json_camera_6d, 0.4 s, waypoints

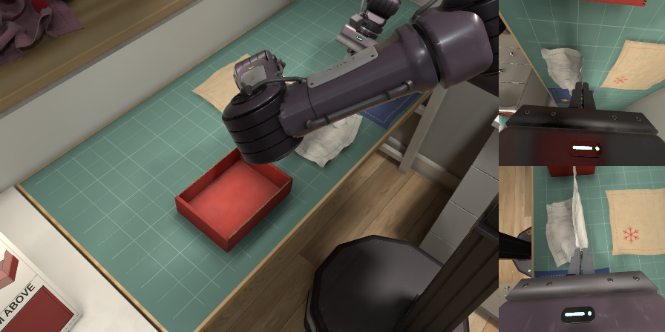R 246 -242 1275, -42 80 42, -74 -57 36, 3. L 105 -123 1174, 31 19 93, -74 -57 36, 2. Base. Camera 979, 3 -61 -79
{"right": {"position": [0.246, -0.242, 1.275], "rotation": [-0.527, 0.161, -0.834, -0.739, -0.572, 0.356], "gripper": 0.003}, "left": {"position": [0.105, -0.123, 1.174], "rotation": [-0.595, 0.803, 0.036, -0.741, -0.566, 0.360], "gripper": 0.002}, "base": [0.000, 0.000, 0.000]}

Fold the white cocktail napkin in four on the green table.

{"right": {"position": [0.269, -0.223, 1.280], "rotation": [-0.507, 0.244, -0.826, -0.702, -0.673, 0.233], "gripper": 0.006}, "left": {"position": [0.132, -0.105, 1.179], "rotation": [-0.678, 0.734, -0.046, -0.726, -0.658, 0.201], "gripper": 0.000}, "base": [0.000, 0.000, 0.000]}
